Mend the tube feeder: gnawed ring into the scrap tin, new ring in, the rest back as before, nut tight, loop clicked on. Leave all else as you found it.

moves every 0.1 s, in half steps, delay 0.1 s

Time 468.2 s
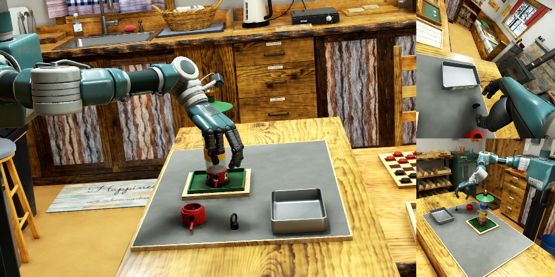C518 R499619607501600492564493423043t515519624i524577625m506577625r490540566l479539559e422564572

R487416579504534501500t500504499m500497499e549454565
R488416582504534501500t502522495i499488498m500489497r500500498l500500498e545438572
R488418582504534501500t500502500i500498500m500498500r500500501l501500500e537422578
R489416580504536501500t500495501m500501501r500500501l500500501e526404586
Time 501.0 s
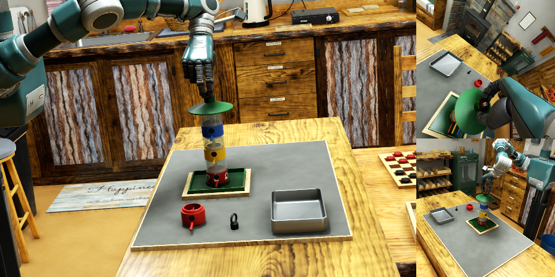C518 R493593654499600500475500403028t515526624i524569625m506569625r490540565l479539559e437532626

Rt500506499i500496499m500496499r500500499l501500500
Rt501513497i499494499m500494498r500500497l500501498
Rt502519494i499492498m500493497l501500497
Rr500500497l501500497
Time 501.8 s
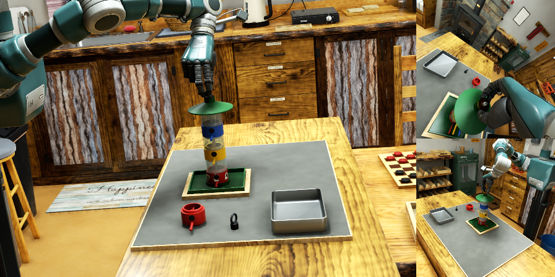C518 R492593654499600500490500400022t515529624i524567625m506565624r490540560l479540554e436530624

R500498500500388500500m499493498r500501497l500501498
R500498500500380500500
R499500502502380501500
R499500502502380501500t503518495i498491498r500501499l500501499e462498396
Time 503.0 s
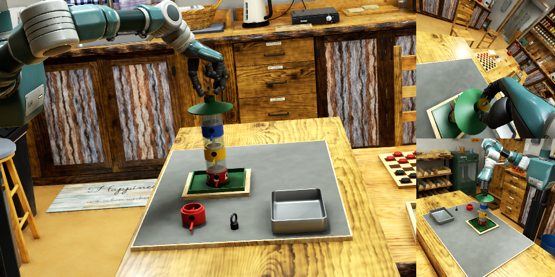C518 R493593654500600500586500550025t515527625i523568625m506566625r490542556l478542551e419537577

R496500505500534500500t500499500i500502500m500502500
R496500505499572502500t500499500i500503500m500503500
R497500503499592502500t500498499m500503499e512446555
R499500502498606499500
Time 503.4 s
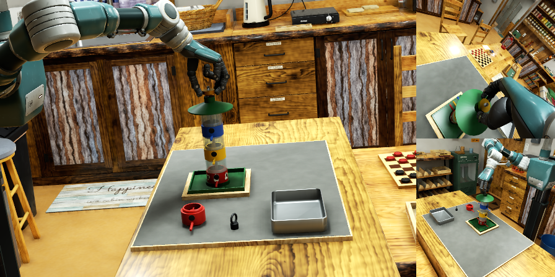C518 R492593655498600500599502514030t515525624i523571625m506569625r490542556l478542551e421531583

R500500500498614499500
R500500500498620499500
R498498499498622499500e536476611
R498498499496622499500m500500501r500499504l501498502
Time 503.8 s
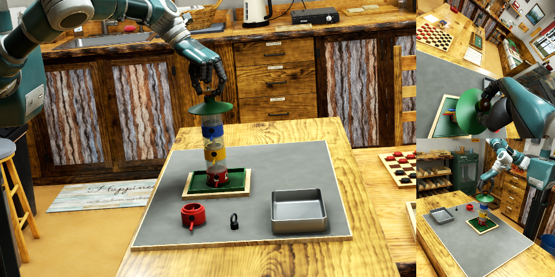C518 R493594654499600501579502439032t515523624i523571625m506570624r490542556l478542551e427524602

R498498501498622501500t500499501m500501501l500499503
R498500501498622501500r501497504l500498506
R498498499498620501500i500499500m501500500r500499507l501499507
R498498501498604501500t500505500i500495500m501496500l501499505
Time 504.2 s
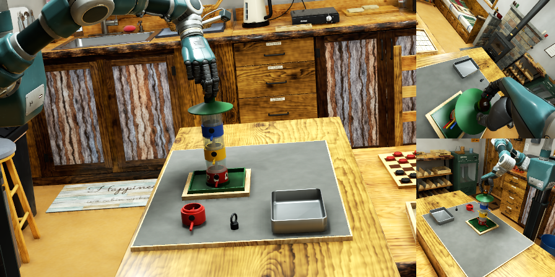C518 R493594654499600501517501401034t515522624i523571625m506571625r490540561l478540556e432526617

R498498501498580499500t500506500
R496500501498532499500t500501500i501500500m500501500
R496498501500480500500t500504499i500498499m500499499l500500499e495490495
R496498501500432500500t501510497i499496498m499496498r500500497l500500497
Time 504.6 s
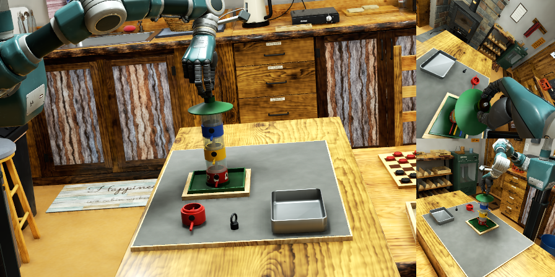C518 R493593654499600500480500402028t515526624i524568625m507569625r490540566l479539560e436531626

R498498501500402500500t501515496i499492498m499492498l501500497
R498498501500384500500r500500497
R498498501500380500500t500514496i499491498r500500497l501501498e464472411
R498496501501380498500t501515496i499490498m500494498l501501498
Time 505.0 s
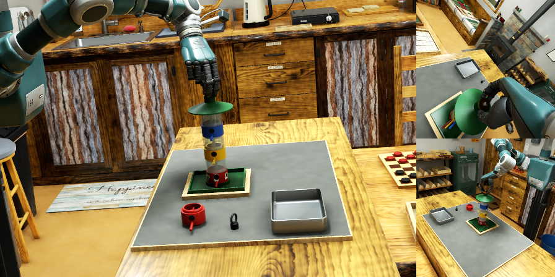C518 R493593654498600500551501414024t515528624i524567625m506566624r490540562l479539556e430524612

R497496503501382498500t501517495m500494498r500500497l500500498
R497496503502380501500t501518495i499490498m500493498r500500497l500500498
R499496504502380501500l500500498e464532395
R499496504500386500500i498489497m500492497r500501497l500501498
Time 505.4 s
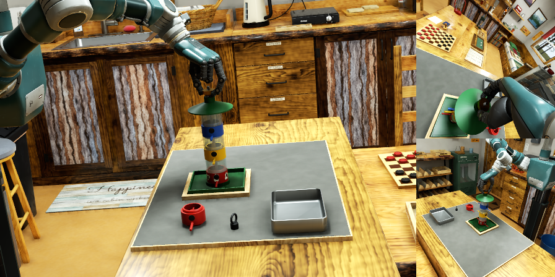C518 R493593654498600500598502480023t515528624i524567625m506566625r490540559l479540553e423526591

R497496503501394498500t500517495l500501498
R497496503501404498500
R497494503502420499500t501518494r500501499l500501499
R499494504501442498500
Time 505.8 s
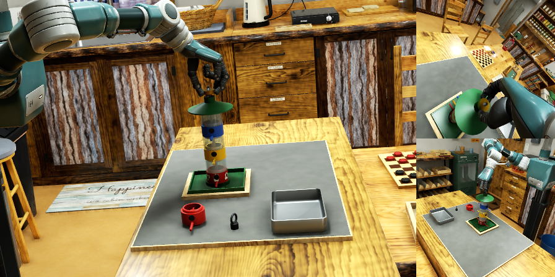C518 R493593654499600499589501545023t514528624i524567625m505566625r490541557l478541551e419536578

R499494504501470498500
Rr500502499
R497494503500498500500
hold
